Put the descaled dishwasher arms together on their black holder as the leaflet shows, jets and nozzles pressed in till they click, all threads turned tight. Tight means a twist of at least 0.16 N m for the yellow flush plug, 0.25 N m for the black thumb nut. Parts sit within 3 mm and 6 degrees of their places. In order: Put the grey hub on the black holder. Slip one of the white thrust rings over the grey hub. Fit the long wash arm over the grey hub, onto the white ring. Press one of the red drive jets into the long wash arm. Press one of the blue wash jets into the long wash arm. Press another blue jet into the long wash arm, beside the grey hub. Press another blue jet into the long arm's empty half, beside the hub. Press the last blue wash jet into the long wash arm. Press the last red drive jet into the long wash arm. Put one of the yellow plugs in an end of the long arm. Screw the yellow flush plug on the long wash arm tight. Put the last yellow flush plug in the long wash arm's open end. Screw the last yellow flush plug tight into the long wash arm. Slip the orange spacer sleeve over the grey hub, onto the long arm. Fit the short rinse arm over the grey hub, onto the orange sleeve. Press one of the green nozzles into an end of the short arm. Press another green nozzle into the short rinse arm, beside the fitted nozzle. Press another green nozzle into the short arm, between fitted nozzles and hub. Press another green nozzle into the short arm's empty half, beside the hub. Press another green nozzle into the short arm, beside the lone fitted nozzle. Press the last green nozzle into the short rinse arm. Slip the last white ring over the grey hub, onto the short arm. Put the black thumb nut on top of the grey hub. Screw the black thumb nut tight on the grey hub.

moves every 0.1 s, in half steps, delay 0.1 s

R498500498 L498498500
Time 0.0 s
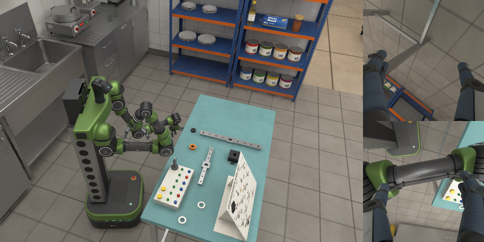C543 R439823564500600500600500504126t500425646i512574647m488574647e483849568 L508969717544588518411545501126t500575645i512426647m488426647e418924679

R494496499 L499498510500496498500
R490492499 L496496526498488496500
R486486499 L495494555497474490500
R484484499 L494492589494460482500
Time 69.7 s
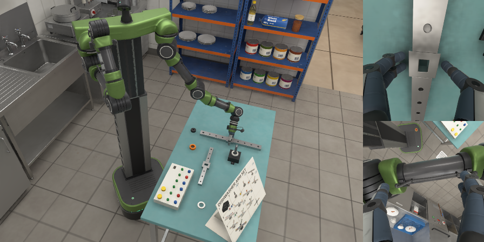C543 R406695564500600500544500410126t500425646i512574647m488574647e430718519 L603892630500600500469500405063t500541646i512460647m488461647e534791648

Lt500495500i500505500m500505500
Lt500495500i500505500m500505500
Lt500495500i500505500m500505500
Lt500495500i500505500m500505500
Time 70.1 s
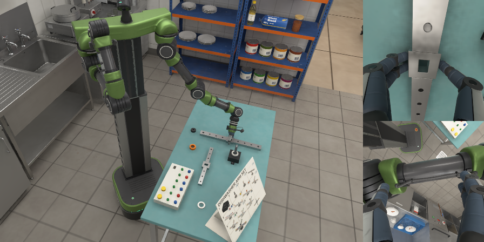C543 R406695564500600500544500410126t500425646i512574647m488574647e430718519 L603893630500600500469500405051t500535646i512466647m488467647e534791648

Lt500499500i500505500m500501500
Lt500490498i500507499m500507499
L496498500t500479494i500515496m500516496
Lt500469488i500523493m500524493
Lt500470489i500523493m500524493
L498490500t500470489i500524493m500525493
L498476500
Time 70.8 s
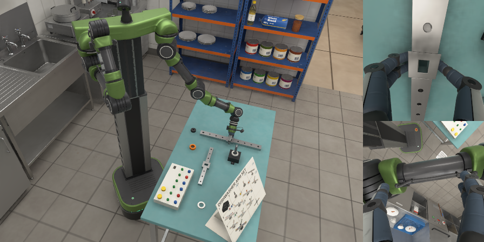C543 R406695564500600500544501410126t500425646i512574647m488574647e430718519 L603893630500600500469500405045t500531645i512469646m488468647e534791648

L498460500
L498442500
L496416500
L496382500
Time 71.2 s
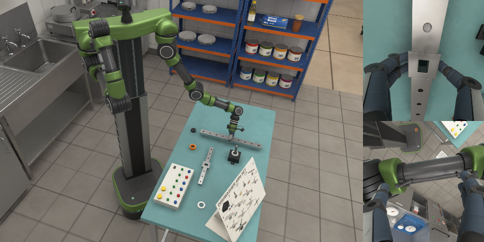C543 R406695564499600500544501410126t500425646i512574647m488574647e430718519 L603889630500600500469500405045t500531645i512469647m488469647e530794648

L498356502
L496342502
L497348508500492500500
L496372520500478502500
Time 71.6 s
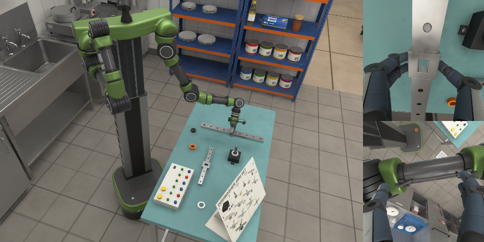C543 R406695564500600500544501410126t500425646i512574647m488574647e430718519 L603869630501600500469500405045t500531645i512469647m488469647e523798648

L495408537500460502500
L495446553500442502500
L493474563500430500500
L494488569500422500500
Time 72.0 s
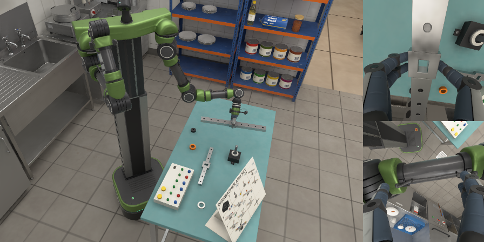C543 R406695564500600500544501410126t500425646i512574647m488574647e430718519 L603853634500600500486500401045t500531645i512469647m488468647e518800650

L494494571500418498500
R494500501 L494494573500416498500
L494496573500416498500
L494496573500418500500
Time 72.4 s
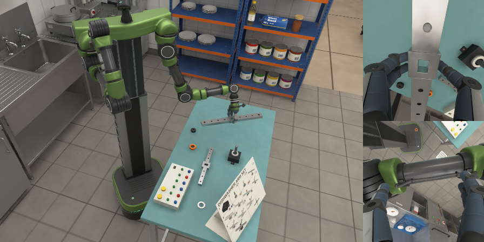C543 R406695564500600500544500410126t500425646i512574647m488574647e430718519 L602852645500600500530500405045t500531645i512469647m488469647e511802652

L494494573500418500500
L494494573502418500500
L494494571502418498500
L492496571502418498500
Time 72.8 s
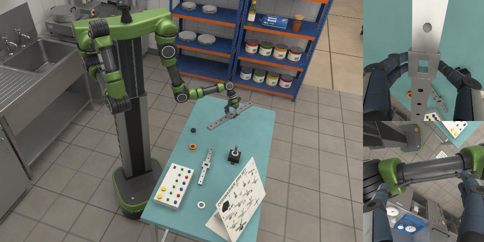C543 R406695564500600500544501410126t500425646i512574647m488574647e430718519 L602852657500600500569500428045t500531645i512469647m488469647e505804654

L494494571502418498500
L492494571500418500500
L494494567500426500500
L495494555500440500500
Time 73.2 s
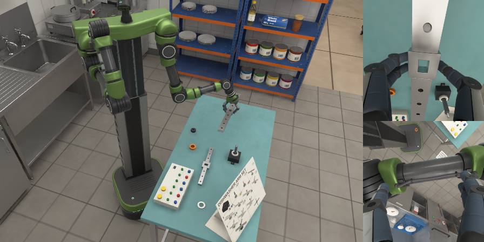C543 R406695564500600500544501410126t500425646i512574647m488574647e430718519 L601852668500600500594500466045t500531645i512469647m488469647e501805654

L495494539502458500500
L498494520502476500500
L497494508
hold
